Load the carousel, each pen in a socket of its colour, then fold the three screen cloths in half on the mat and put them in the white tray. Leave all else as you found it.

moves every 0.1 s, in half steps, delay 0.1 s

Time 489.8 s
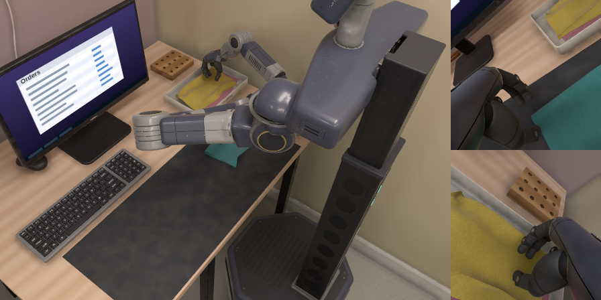C549 R503769586501600499421501561027t515526624i524568625m506568625r490540567l478540559e572741516 L503763494502600505579501439039t515480625i524426626m506426625r490460566l479461560e464690429

R519468498496500498500t500496500i500504500m500504500
R517470500496500498500t500495500i500505500m500504500
R517472500496500498500m500504500
R512478499t501497500i500503500
R507486500497500500500
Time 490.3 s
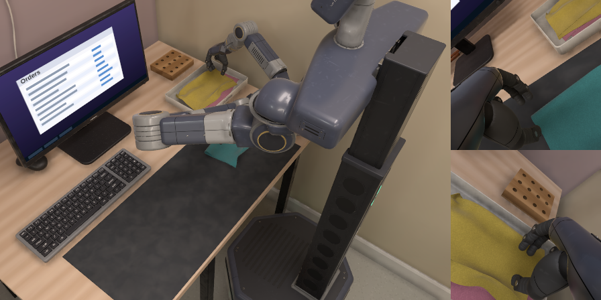C549 R507761586502600496421504561038t514521624i524573625m506573625r490540567l478540559e571740517 L503763494502600505579501439039t515480625i524426626m506426625r490460566l479461560e464690429

R504492499
hold
hold
R501502504
R498506511499500498500
R496512518498500494500
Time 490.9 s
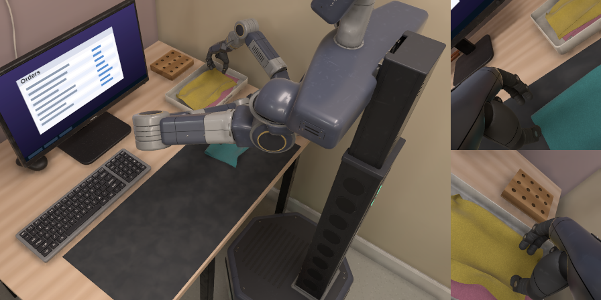C549 R507761586502600494421505561040t515520624i524574625m506574625r490540567l478540559e569739519 L503763494502600505579501439039t515480625i524426626m506426625r490460566l479461560e464690429

R494516525498500494500
R493518530498498494500
R494518532497500492500
R494518532497500492500
R493518530498500494500
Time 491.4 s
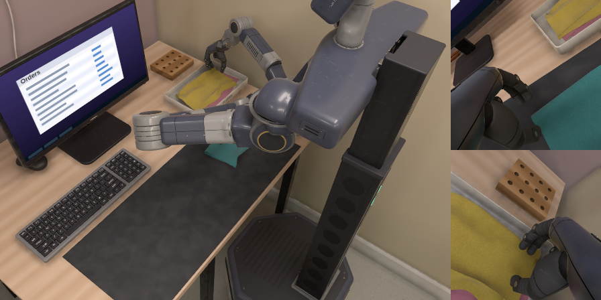C549 R505765593508599492421512560040t515520624i524574625m506574625r490540567l478540559e566735524 L503763494502600505579501439039t515480625i524426626m506426625r490460566l479461560e464690429

R495518526498500494500
R497516520499500496500
R498514511500500497500
R500514503
R500512497
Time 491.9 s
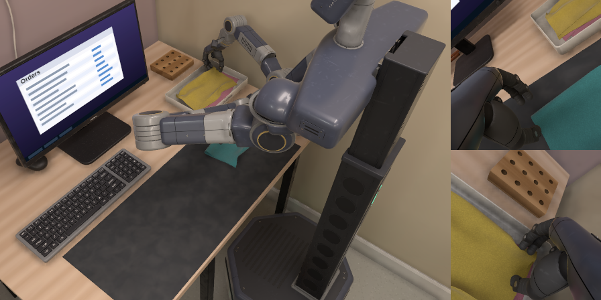C549 R504771600514599490422517560040t515520624i524574625m506574625r490540567l478540559e562731530 L503763494502600505579501439039t515480625i524426626m506426625r490460566l479461560e464690429

R502512496
R500510497
R502506499
hold
R503500498
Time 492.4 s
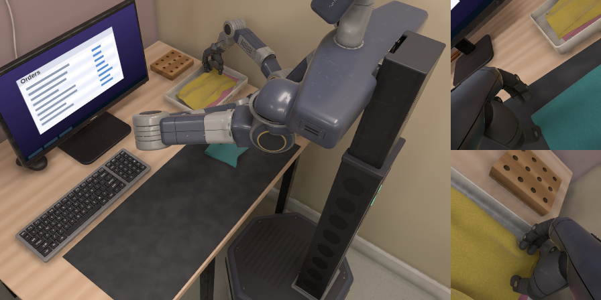C549 R504774600514599490422517560040t515520624i524574625m506574625r490540567l478540559e563732529 L503763494502600505579501439039t515480625i524426626m506426625r490460566l479461560e464690429

R506500495
R507500492
R507502492
R507502492
R508500494
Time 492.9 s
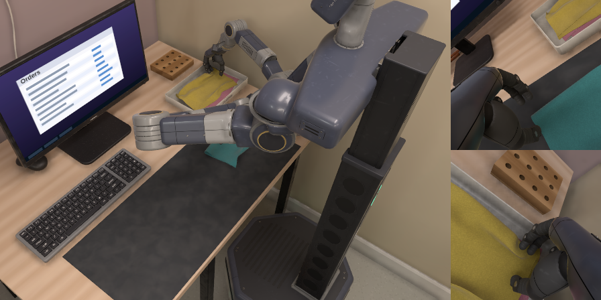C549 R505774598513599490422517560040t515520624i524574625m506574625r490540567l478540559e564733528 L503763494502600505579501439039t515480625i524426626m506426625r490460566l479461560e464690429

R508500494
R508502494
R508502491
R507502492
R508502494
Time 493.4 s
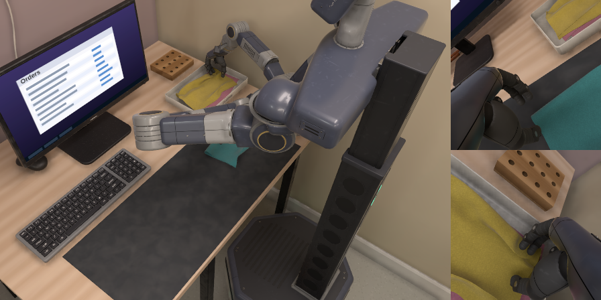C549 R507775597513599490422517560040t515520624i524574625m506574625r490540567l478540559e566735526 L503763494502600505579501439039t515480625i524426626m506426625r490460566l479461560e464690429

R508502494
R510502493
R508500494
R508500494
R505500494
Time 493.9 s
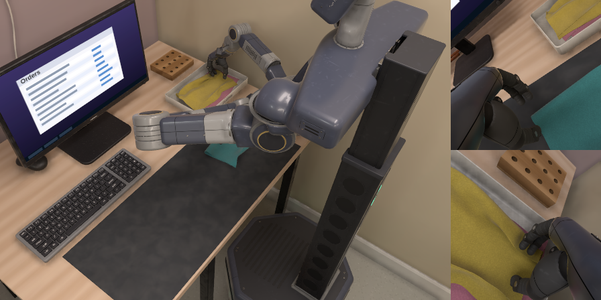C549 R509776595513599490422517560040t515520624i524574625m506574625r490540567l478540559e567736525 L503763494502600505579501439039t515480625i524426626m506426625r490460566l479461560e464690429

R504500495
R503496498
R502492499
R500486500
R502482499
